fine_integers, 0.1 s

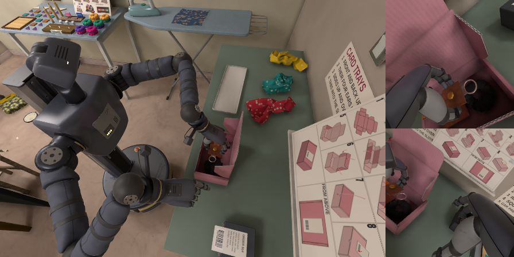R 558 -196 1005, 13 20 -97, 96 22 17, 71, tips 16 -12 123, 15 106 124, 6 43 74, -10 40 66, -21 39 60. L 603 16 911, -1 -4 -100, -100 -1 1, 46, tips 15 -17 124, 23 -77 125, 6 -78 125, -10 -42 56, -22 -41 51. Base. Camera 643 -344 1605, -19 53 -83, 96 26 -6
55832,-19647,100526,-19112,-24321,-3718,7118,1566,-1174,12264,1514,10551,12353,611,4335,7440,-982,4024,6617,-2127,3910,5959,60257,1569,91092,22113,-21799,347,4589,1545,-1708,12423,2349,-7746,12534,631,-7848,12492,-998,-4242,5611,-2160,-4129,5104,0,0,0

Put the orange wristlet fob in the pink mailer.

55818,-19610,100543,-19105,-24321,-3724,7123,1558,-1184,12260,1508,10546,12355,613,4334,7429,-985,4025,6562,-2100,3915,5916,61247,588,87982,22100,-21802,567,3120,1642,-3510,12113,2272,-6897,12433,600,-6917,12303,-1047,-4193,5665,-2120,-4129,5104,9,0,2
